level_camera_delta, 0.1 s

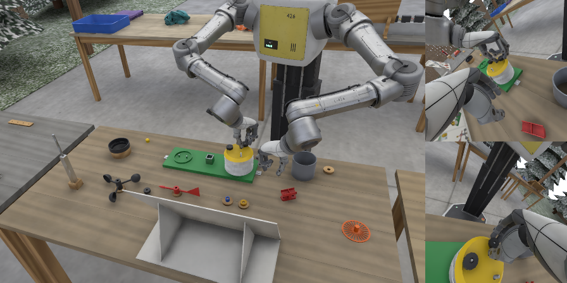R 76 724 966, 1 100 -1, 76 0 65, 22, tips 15 31 135, 26 70 136, 7 69 136, -11 43 71. L 158 716 796, 0 100 1, 75 0 -67, 33, tips 15 -26 134, 26 -75 135, 7 -75 136, -11 -44 71. Base. Camera 847, -4 59 81, 100 7 0

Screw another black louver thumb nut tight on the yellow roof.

R501499500501449501496t500503499i500498500m500499499r500500500 L500500500500500500501t500500499i500500500m500500500r500500500 B500500500
